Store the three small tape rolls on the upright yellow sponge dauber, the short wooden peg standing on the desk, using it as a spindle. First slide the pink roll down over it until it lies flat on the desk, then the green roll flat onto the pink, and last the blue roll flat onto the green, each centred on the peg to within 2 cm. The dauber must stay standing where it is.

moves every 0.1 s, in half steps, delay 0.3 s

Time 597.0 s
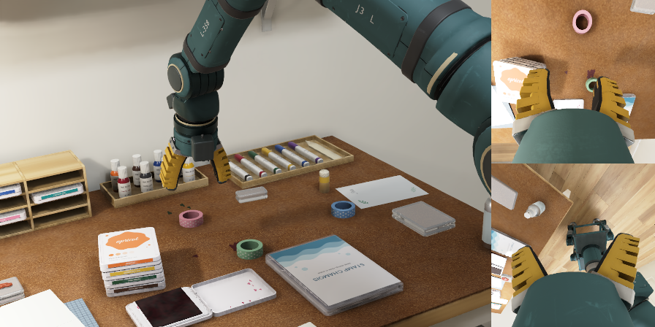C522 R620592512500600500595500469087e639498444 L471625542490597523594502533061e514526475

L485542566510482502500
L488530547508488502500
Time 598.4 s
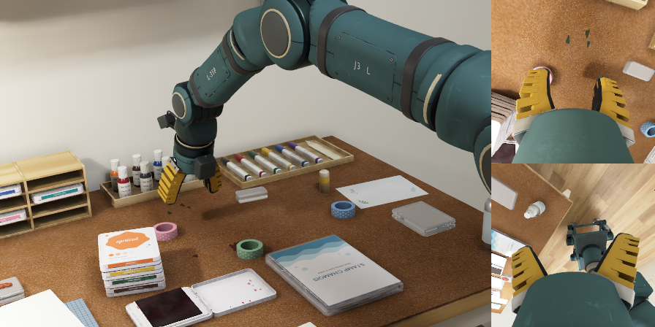C522 R620592512500600500595500469087e639498444 L467638562484595528586500550061e516550487

L491544502
L495538503
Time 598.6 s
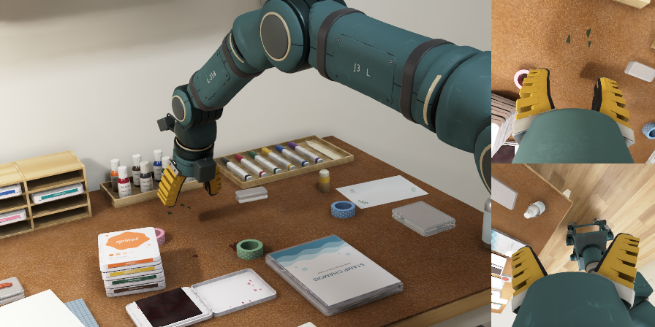C522 R621592512500600500595500469087e639498444 L467640561484595528586500550061e515551487

L497530503500500500468
L500516502
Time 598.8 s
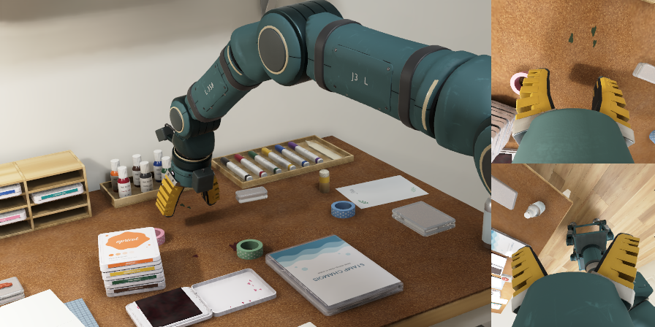C522 R620592512500600500595500469087e639498444 L465646562484595528586500550061e514558487

L500508502
hold
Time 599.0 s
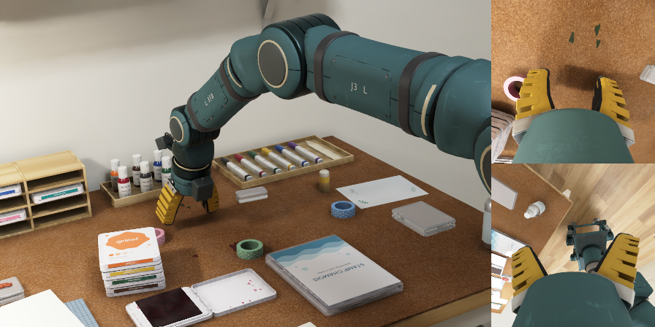C522 R620592512500600500595500469087e639498444 L465649562484595528586500550061e514560487

hold
hold
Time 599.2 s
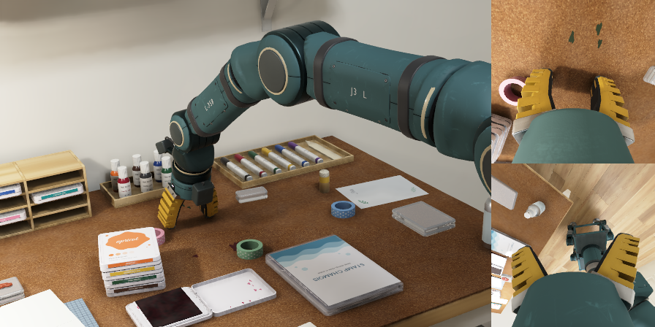C522 R620592512500600500595500469087e639498444 L465650562484595528586500550046e514562487

L500478498
L497454495500500500529
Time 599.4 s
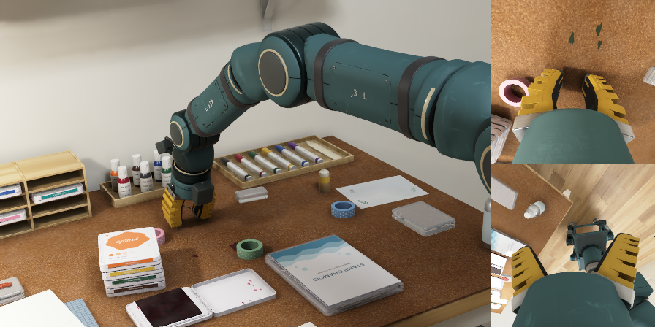C522 R620592512500600500595500469087e639498444 L465650562484595528586500550031e514563487

L483436479
L466442456
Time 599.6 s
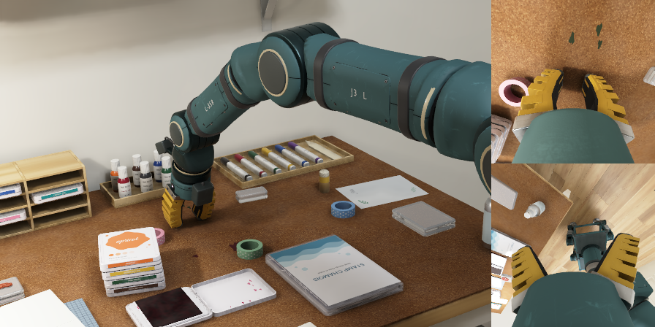C522 R620592512500600500595500469087e639498444 L465650562484595528586500550031e514563487

L450464438
L444486428
